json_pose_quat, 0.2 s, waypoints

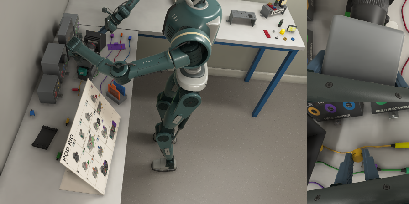R 530 -244 74, 68 24 -69, 24 -97 -10, 19. L 562 25 102, -8 -45 -89, -99 17 0, 82. Base. Camera 244 1196 1226, -5 -63 -77, -99 -5 10
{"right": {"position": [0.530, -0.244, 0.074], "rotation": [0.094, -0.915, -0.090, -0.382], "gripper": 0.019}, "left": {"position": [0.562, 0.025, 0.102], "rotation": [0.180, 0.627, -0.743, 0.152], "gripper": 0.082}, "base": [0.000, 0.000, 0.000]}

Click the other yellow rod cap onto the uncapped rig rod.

{"right": {"position": [0.526, -0.235, 0.070], "rotation": [0.166, -0.869, -0.201, -0.421], "gripper": 0.001}, "left": {"position": [0.562, 0.025, 0.096], "rotation": [0.180, 0.627, -0.743, 0.151], "gripper": 0.069}}
